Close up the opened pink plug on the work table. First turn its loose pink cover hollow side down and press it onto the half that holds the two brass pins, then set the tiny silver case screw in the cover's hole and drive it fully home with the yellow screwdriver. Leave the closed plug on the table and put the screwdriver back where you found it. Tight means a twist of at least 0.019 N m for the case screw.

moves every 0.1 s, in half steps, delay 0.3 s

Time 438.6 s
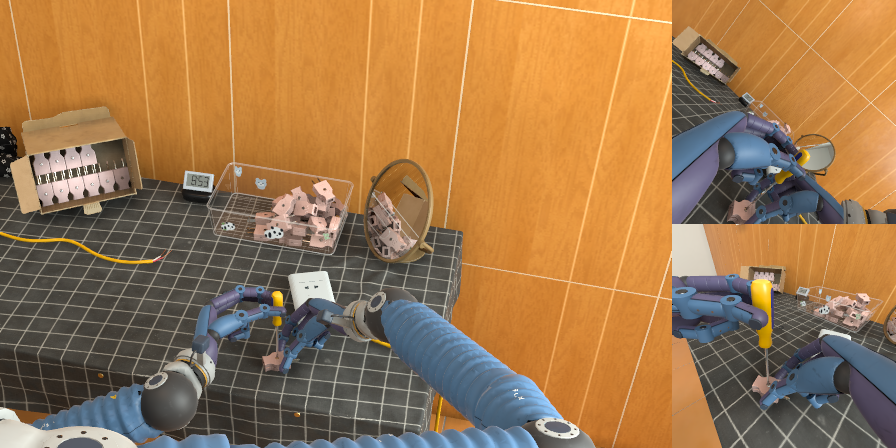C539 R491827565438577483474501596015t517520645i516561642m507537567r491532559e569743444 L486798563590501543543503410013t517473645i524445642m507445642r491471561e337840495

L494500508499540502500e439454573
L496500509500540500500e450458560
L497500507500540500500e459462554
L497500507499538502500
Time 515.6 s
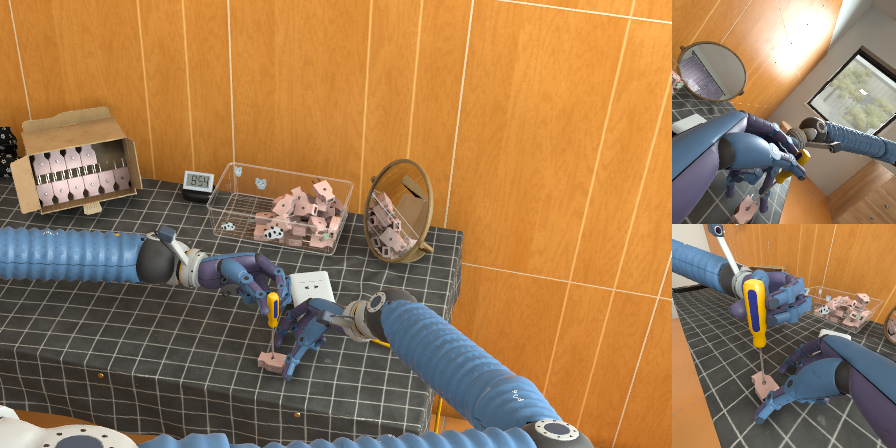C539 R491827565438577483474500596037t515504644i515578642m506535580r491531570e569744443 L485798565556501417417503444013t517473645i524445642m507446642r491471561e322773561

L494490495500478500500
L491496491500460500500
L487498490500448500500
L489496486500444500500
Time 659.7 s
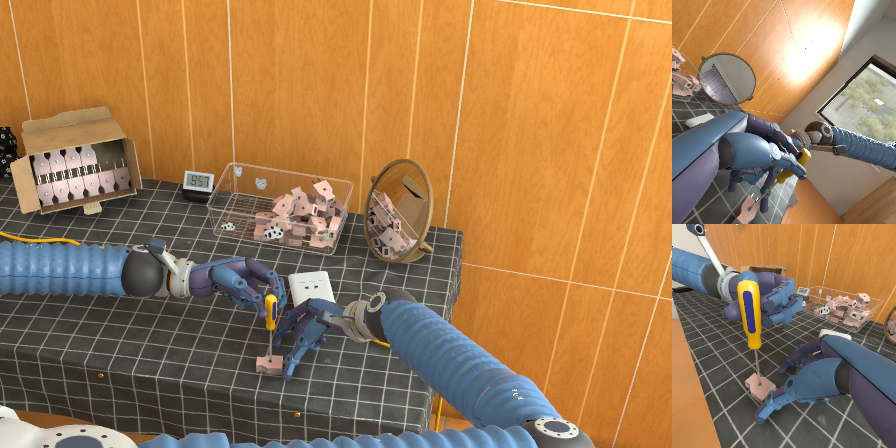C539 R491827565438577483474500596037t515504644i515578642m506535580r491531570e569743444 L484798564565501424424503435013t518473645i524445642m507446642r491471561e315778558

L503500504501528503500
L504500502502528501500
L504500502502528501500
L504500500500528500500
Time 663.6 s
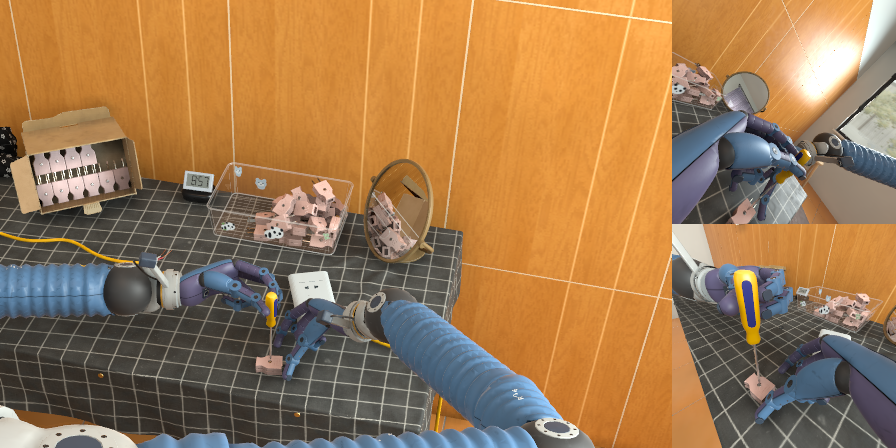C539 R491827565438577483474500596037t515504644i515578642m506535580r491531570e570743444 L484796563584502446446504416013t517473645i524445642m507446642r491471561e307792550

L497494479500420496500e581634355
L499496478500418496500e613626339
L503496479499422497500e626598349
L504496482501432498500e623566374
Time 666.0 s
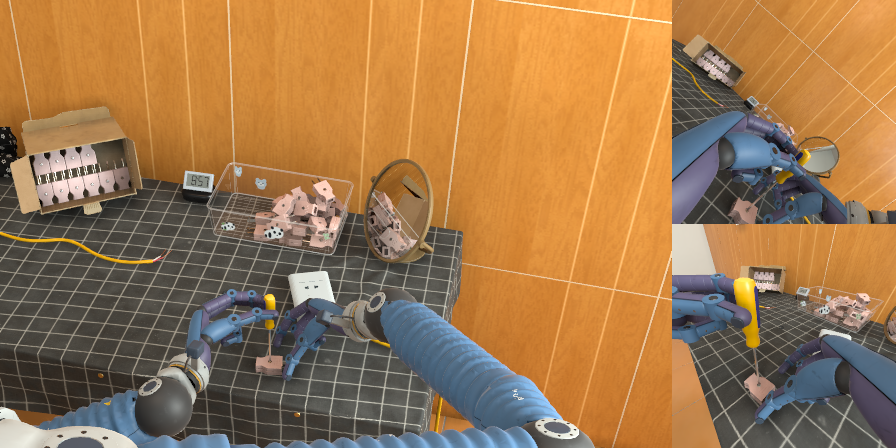C539 R491827565438577483474500596037t515504644i515578642m506535580r491531570e569744444 L483798561588501548548504412013t517473645i524445642m507446642r491471561e336841493

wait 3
L497498501500508500500
L495498502500518500500e469488528
L494498504500522500500
L496498505500522500500
L496498503500522500500e463482542
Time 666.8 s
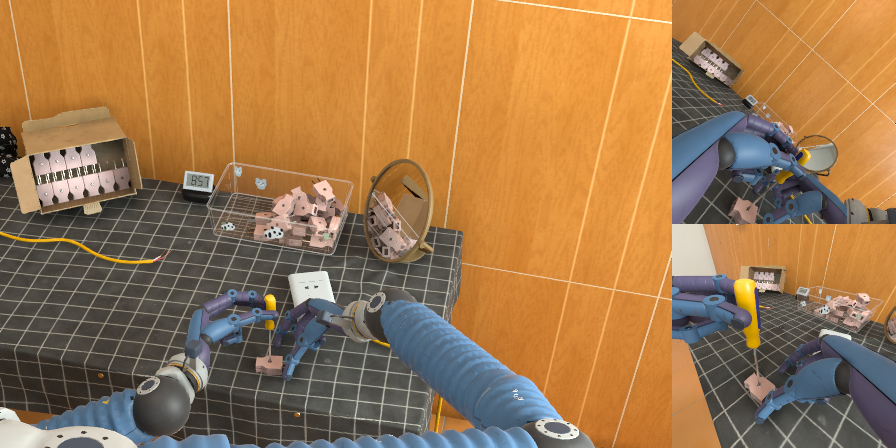C539 R491827565438577483474500596037t515504644i515578642m506535580r491531570e569744444 L483798561589501545545504411013t518473645i524445642m507446642r491471561e335841494

L496498505500522500500
hold
L497498501500506500500
hold
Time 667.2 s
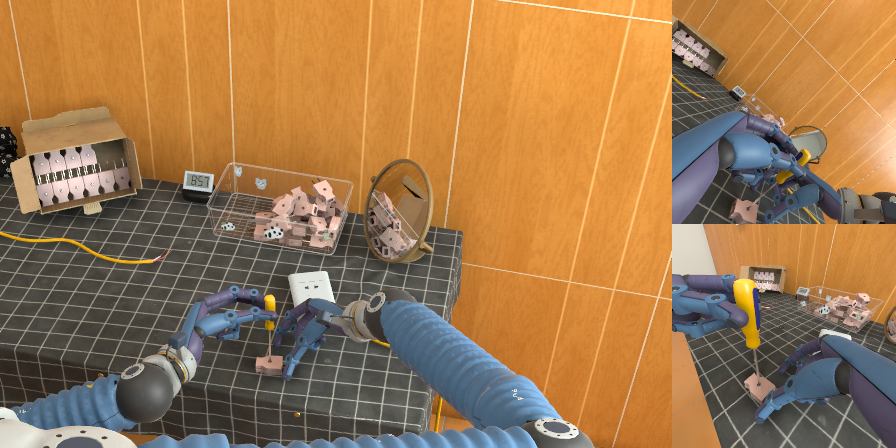C539 R491827565438577483474500596037t515504644i515578642m506535580r491531570e569744444 L483798561595501532532504405013t518473645i524445642m507446642r491471561e327837501

hold
hold
L498496499
L498494499500498500500
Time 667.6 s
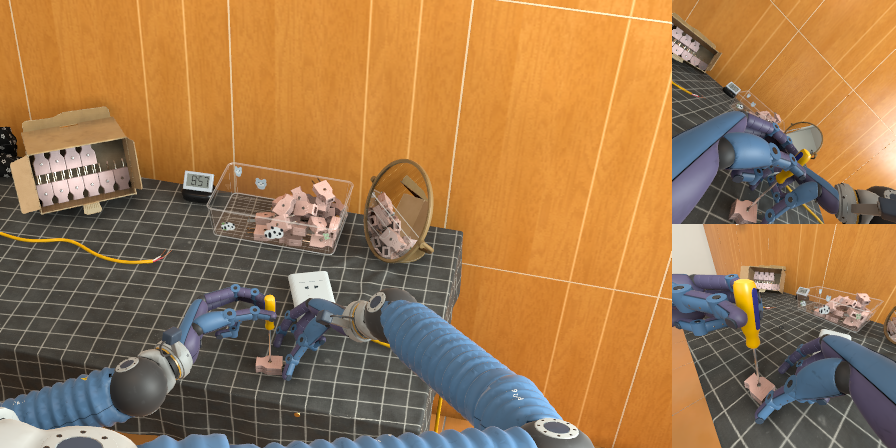C539 R491827565438577483474500596037t515504644i515578642m506535580r491531570e569744444 L483798561597501526526504403013t518473645i524445642m507446642r491471561e324836505

L500492496500486500500
L500492491500474500500e550522455
L503494488499468497500e563524446
L502494490501468498500e564520448
R498496499 L501496494500478500500e545512466
hold
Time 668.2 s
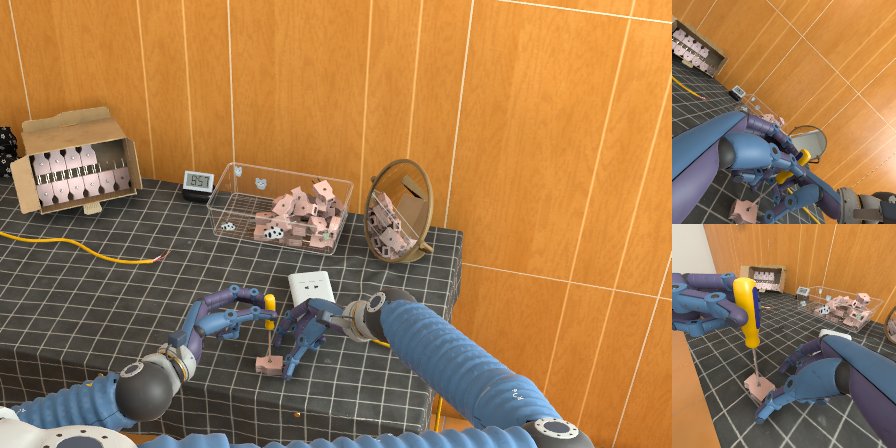C539 R491827565438577483474500596037t515504644i515578642m506535580r491531570e569744444 L483798561594502535534504406013t517473645i524445642m507446642r491471561e328838500

L498496499
hold
hold
hold
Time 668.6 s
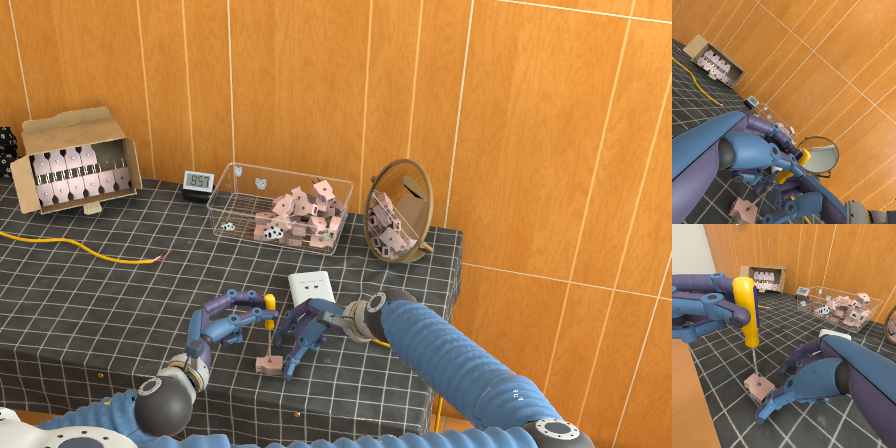C539 R491827565438577483474500596037t515504644i515578642m506535580r491531570e569743444 L483797561588502548548503412013t517473645i524445642m507446642r491471561e336841493

hold
L498498499
hold
L498498499
L498498499
hold
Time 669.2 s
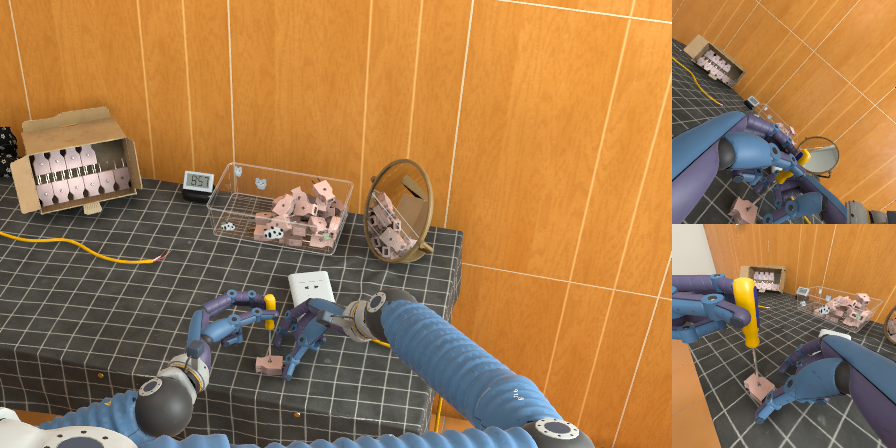C539 R491827565438577483474500596037t515504644i515578642m506535580r491531570e569743444 L483798561587501548548503413013t517473645i524445642m507446642r491471561e336841493

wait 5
L497498501
hold
hold
L498496499
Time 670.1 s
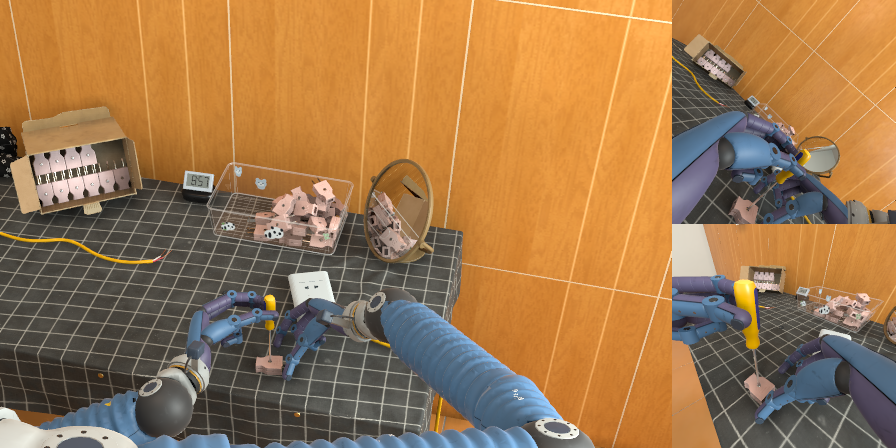C539 R491827565438577483474500596037t515504644i515578642m506535580r491531570e569743444 L483798561587501548548503413013t517473645i524445642m507446642r491471561e336841493

hold
hold
hold
L498498499
L497500496
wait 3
L496500503500512500500
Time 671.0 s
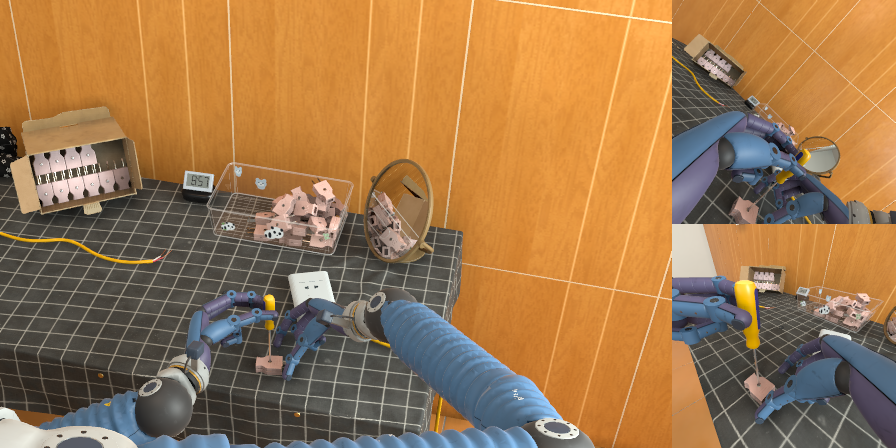C539 R491827565438577483474500596037t515504644i515578642m506535580r491531570e569743444 L483798561587501548548503413013t518473645i524445642m507446642r491471561e336841493

L496500505500524500500e457484540
L494500508500530500500
L495500506500532500500
L497500507500532500500e449472558
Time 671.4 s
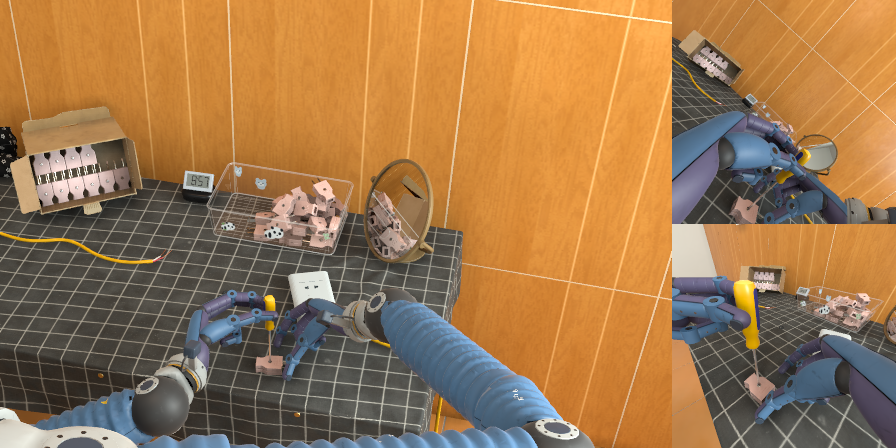C539 R491827565438577483474500596037t515504644i515578642m506535580r491531570e569744444 L483798561590501544544503410013t518473645i524445642m507446642r491471561e335841494

L497500507500532500500
L497500507500532500500e456472546
L495500506499532502500e464478534
L495500506499532502500e464470543
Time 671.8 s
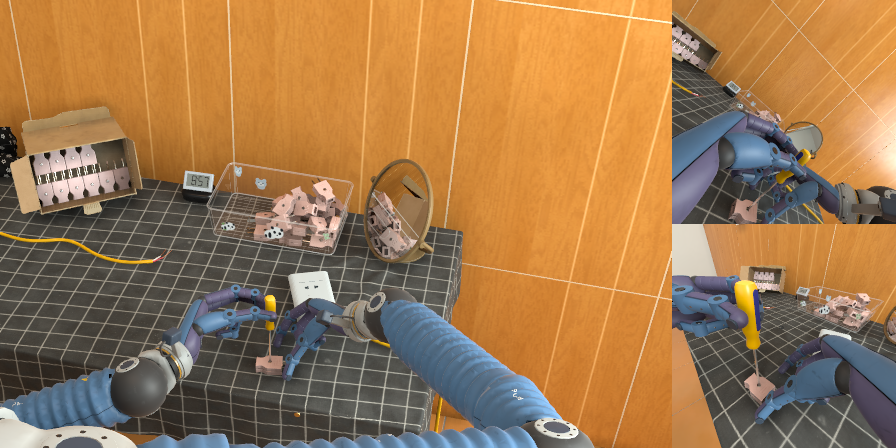C539 R491827565438577483474500596037t515504644i515578642m506535580r491531570e569744444 L483798561597501523523503403013t518473645i524445642m507446642r491471561e324836504

L497500507500530500500e466460555
L497500505500520500500
hold
hold
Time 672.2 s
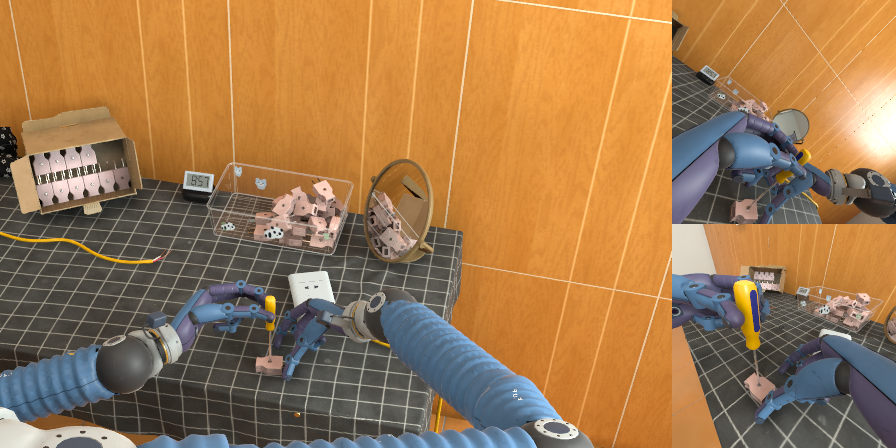C539 R491827565438577483474500596037t515504644i515578642m506535580r491531570e569744444 L483798562600501501501503400013t518473645i524445642m507446642r491471561e316830513

hold
hold
L498500504500512500500
L499500506500526500500
L498500508500532500500
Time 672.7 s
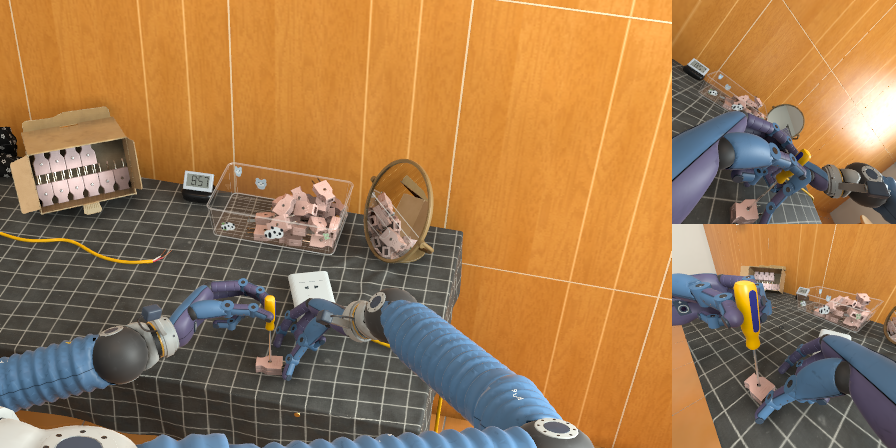C539 R491827565438577483474500596037t515504644i515578642m506535580r491531570e569744444 L483798562600501495495503400013t518473645i524445642m507446642r491471561e312826518

L498500508499532502500
L499500506499530502500
L498500508502530501500
L499500506500532500500
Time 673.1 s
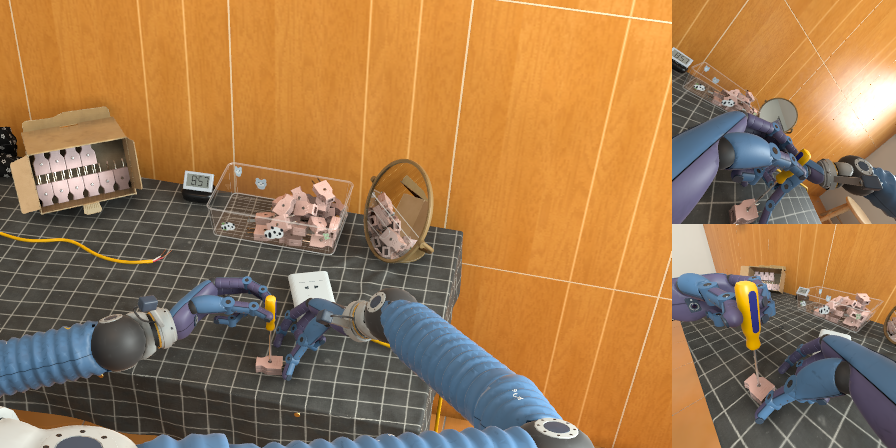C539 R491827565438577483474500596037t515504644i515578642m506535580r491531570e569744444 L483798562598501481481503402013t518473645i524445642m507446642r491471561e309819527

L500500509499532502500
L500500509499532502500
L501500507501530503500
L498500504502520501500
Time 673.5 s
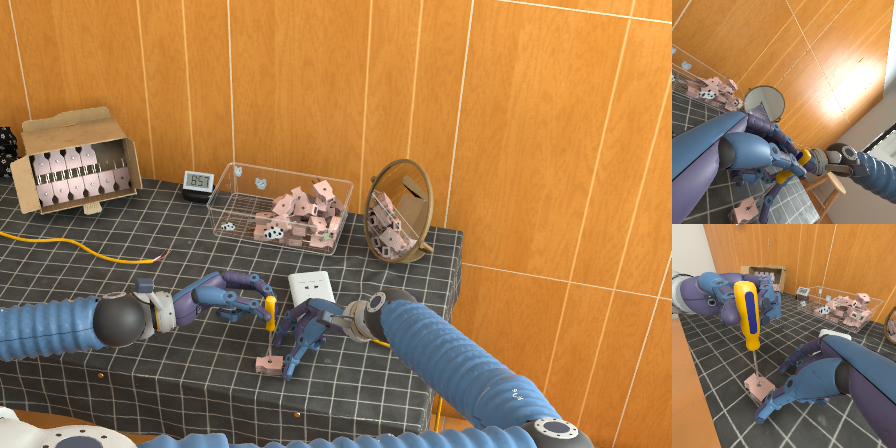C539 R491827565438577483474500596037t515504644i515578642m506535580r491531570e569744444 L483798562592501460460503408013t518473645i524445642m507446642r491471561e306806539

hold
hold
hold
hold
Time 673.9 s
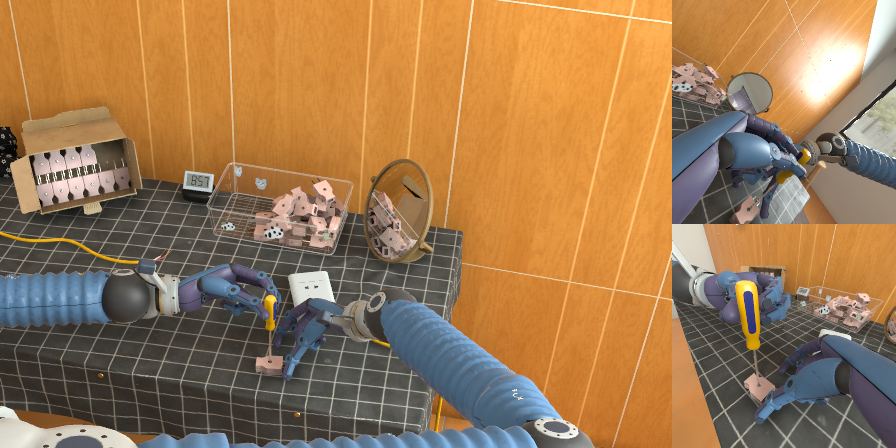C539 R491827565438577483474500596037t515504644i515578642m506535580r491531570e569743444 L483798563582501443443503418013t518473645i524445642m507446642r491471561e307793549

L502500501499512502500
L505500504499526502500
L506500507500532500500
L504500506500534500500
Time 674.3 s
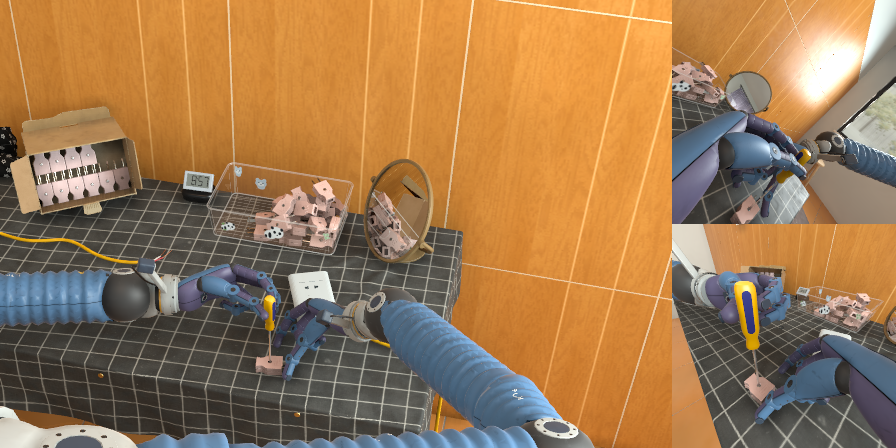C539 R491827565438577483474500596037t515504644i515578642m506535580r491531570e569743444 L483799563581501442442503419013t518473645i524445642m507446642r491471561e307792550

L502500505501534503500
L504500506501534503500
L505500504500532500500
L505500504500532500500
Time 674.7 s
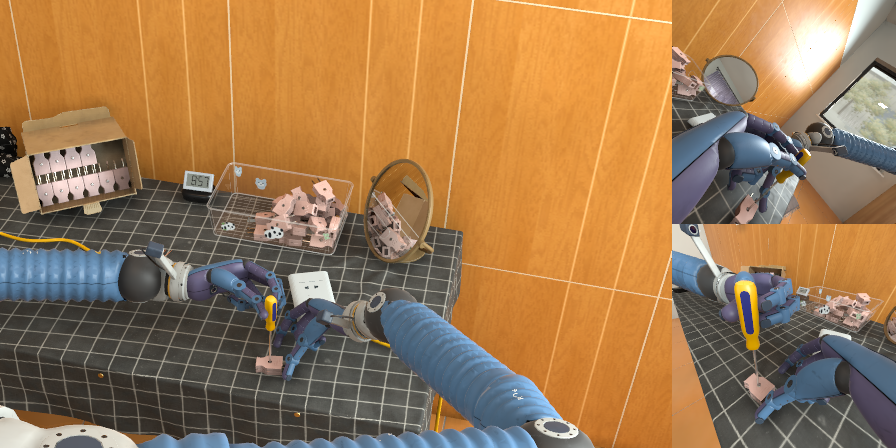C539 R491827565438577483474500596037t515504644i515578642m506535580r491531570e569744444 L484798563566501425425503434013t518473645i524445642m507446642r491471561e314781557

L505498504502534501500
L505498503502532501500
L502500501502520501500
L498500499
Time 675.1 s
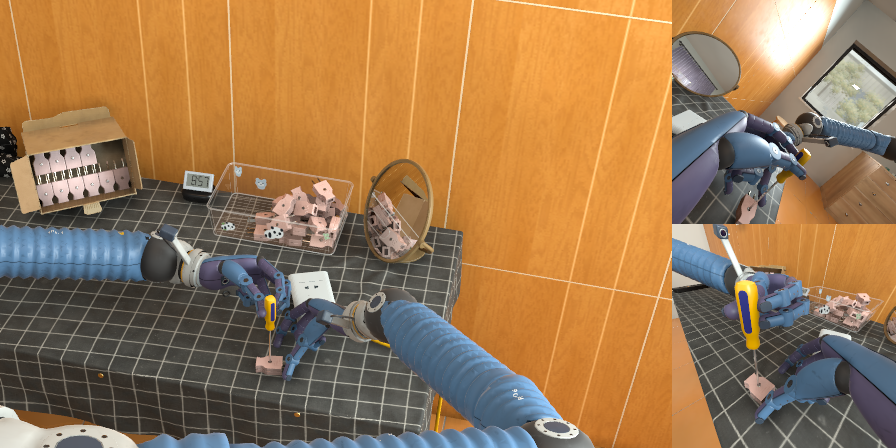C539 R491827565438577483474500596037t515504644i515578642m506535580r491531570e569743444 L484798564547501412412503453013t518473645i524445642m507446642r491471561e324773561

hold
hold
R498496499
hold
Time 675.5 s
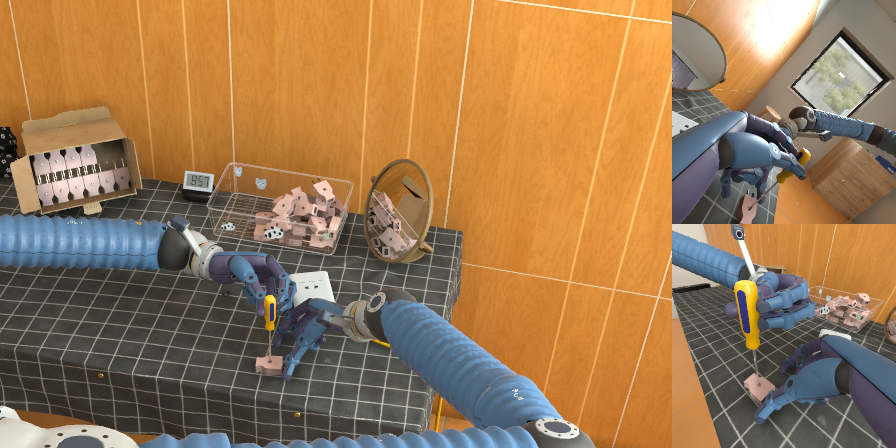C539 R491827565438577483474500596037t515504644i515578642m506535580r491531570e570743444 L484798564536501407407503464013t518473645i524445642m507446642r491471561e333769562

hold
hold
hold
R498496499
L498500499
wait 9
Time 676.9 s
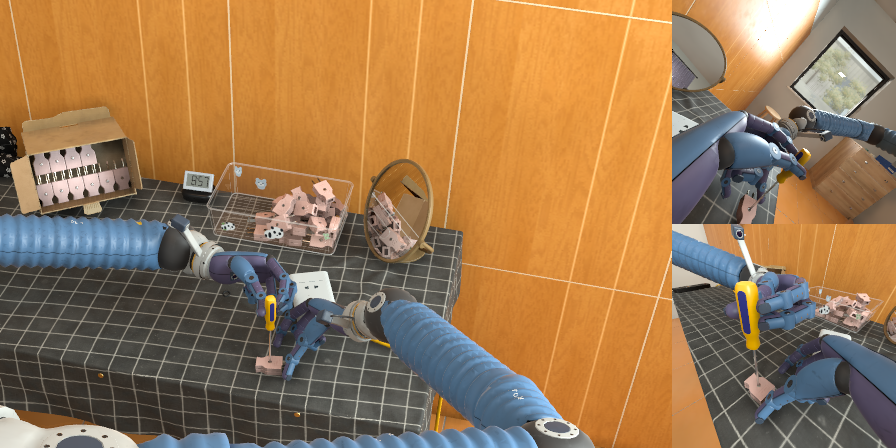C539 R491827565438577483474500596037t515504644i515578642m506535580r491531570e570743444 L485798564536502407407503464013t518473645i524445642m507446642r491471561e333769562

hold
hold
hold
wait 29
L498500499500508500500
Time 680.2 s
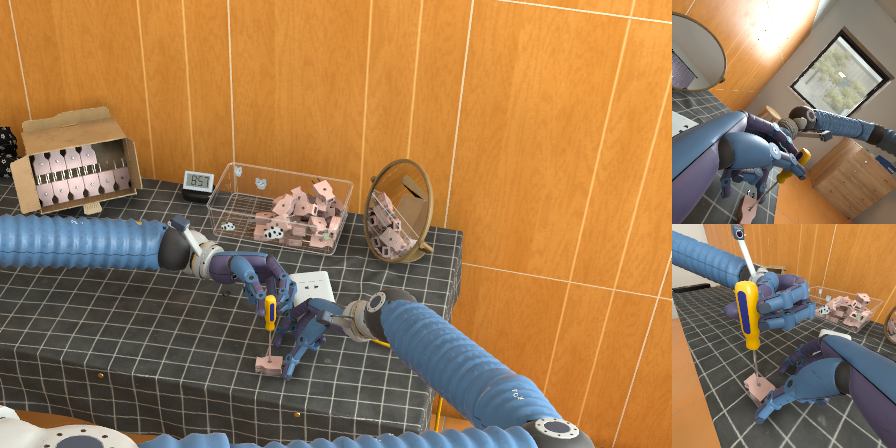C539 R491827565438577483474500596037t515504644i515578642m506535580r491531570e570743444 L485798564536502407407503464013t518473645i524445642m507446642r491471561e333769562

L500500500500516500500
L504500502500520500500
L504500500502518501500
L501500498501512503500
hold
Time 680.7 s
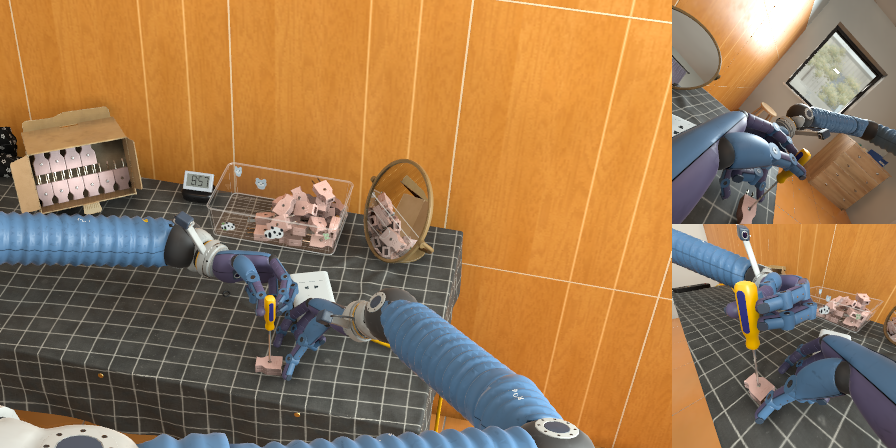C539 R491827565438577483474500596037t515504644i515578642m506535580r491531570e570743444 L485798564530501404405503470013t518473645i524445642m507446642r491471561e336768562

hold
hold
hold
hold
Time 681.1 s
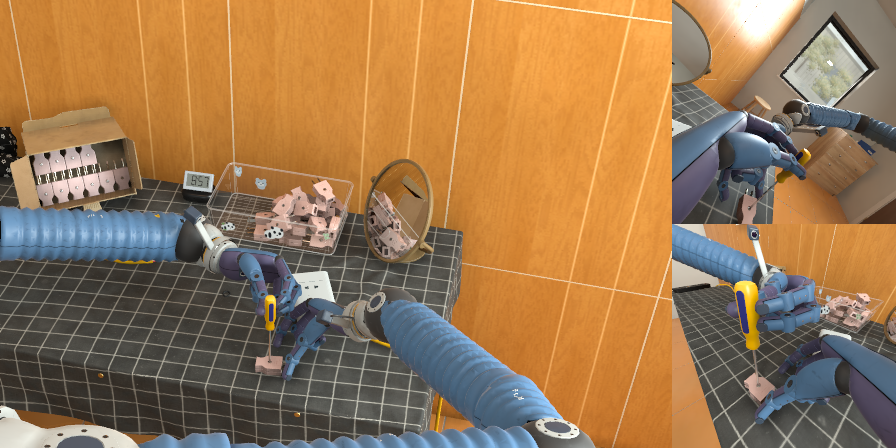C539 R491827565438577483474500596037t515504644i515578642m506535580r491531570e569743444 L485798564523501403403502477013t518473645i524445642m507446642r491471561e342766562

hold
hold
hold
hold
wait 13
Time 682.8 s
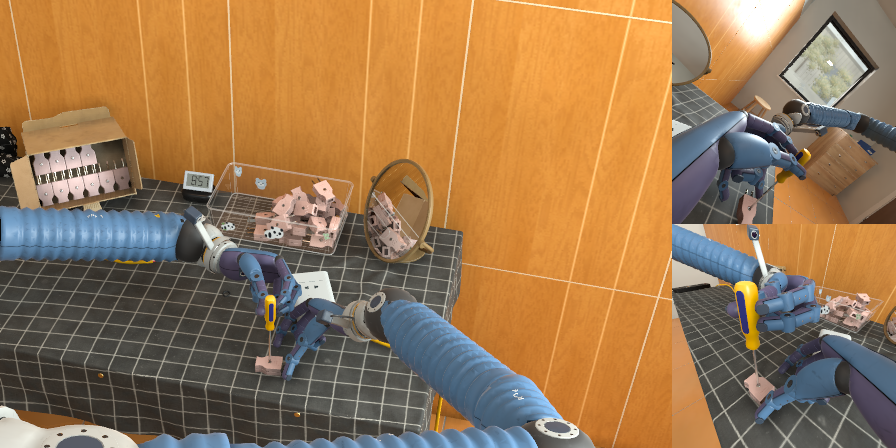C539 R491827565438577483474500596037t515504644i515578642m506535580r491531570e570743444 L485798564523501403403502477013t518473645i524445642m507446642r491471561e342766562

hold
hold
hold
hold
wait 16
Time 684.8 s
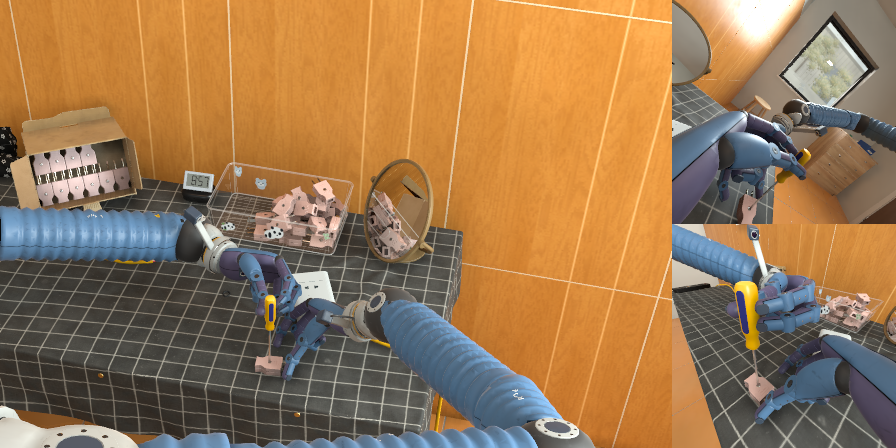C539 R491827565438577483474500596037t515504644i515578642m506535580r491531570e570743444 L485798564523501403403502477013t518473645i524445642m507446642r491471561e342766562

hold
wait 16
L500500500500508500500
L502500501500516500500
L503500499500520500500
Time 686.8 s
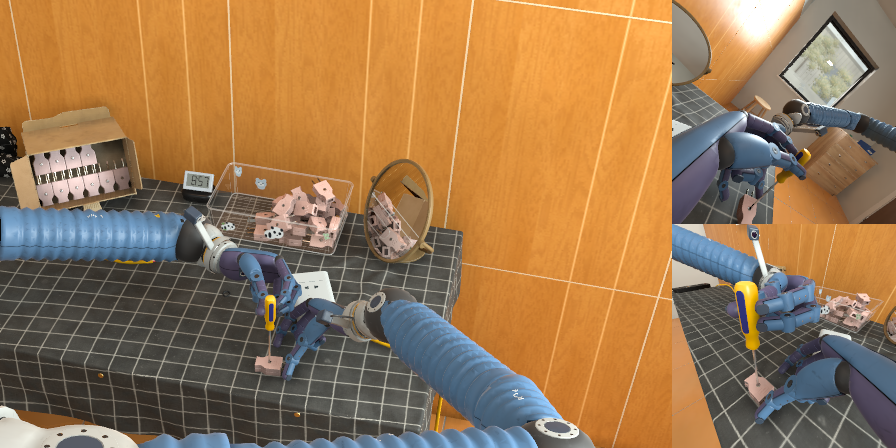C539 R491827565438577483474500596037t515504644i515578642m506535580r491531570e570743444 L485798564523501403403502477013t518473645i524445642m507446642r491471561e342766562

L501500498502518501500
L501498498502512501500
hold
L496500498
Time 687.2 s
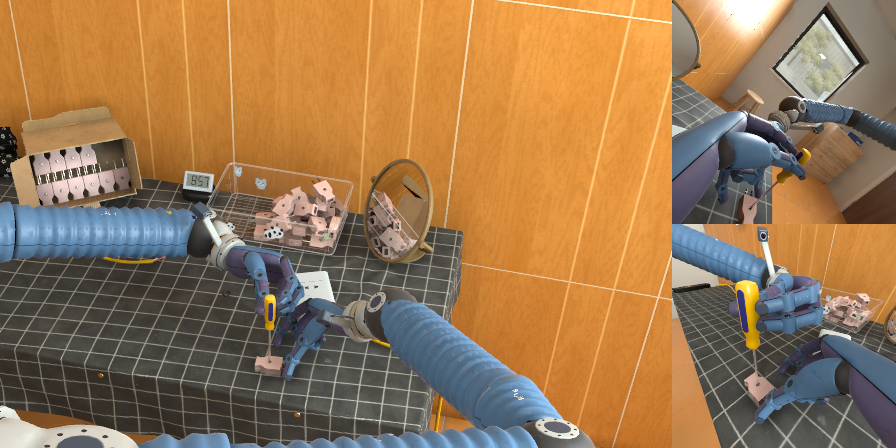C539 R491827565438577483474500596037t515504644i515578642m506535580r491531570e570743444 L485799564512501401401502488013t518473645i524445642m507446642r491471561e349766561

hold
hold
hold
hold
hold
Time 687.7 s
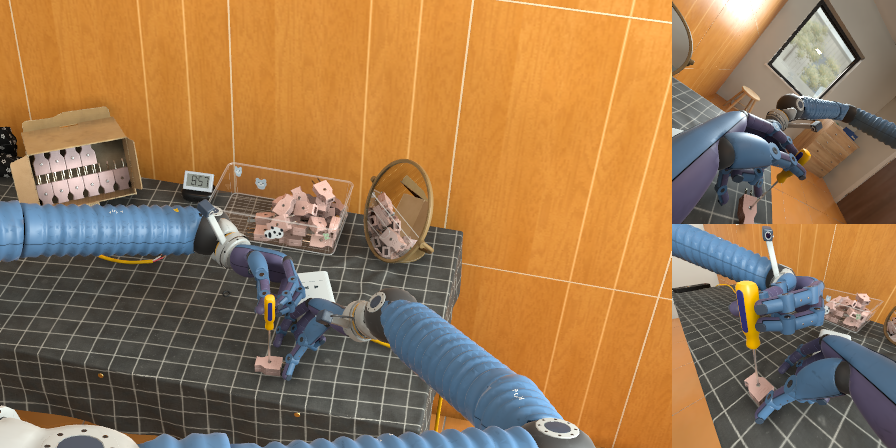C539 R491827565438577483474500596037t515504644i515578642m506535580r491531570e570743444 L485798564509501400400502491013t518473645i524445642m507446642r491471561e353765561

hold
L497500496
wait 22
L499496497
L500494496
L500492496
L499488497
L498486499
L496488498501496498500
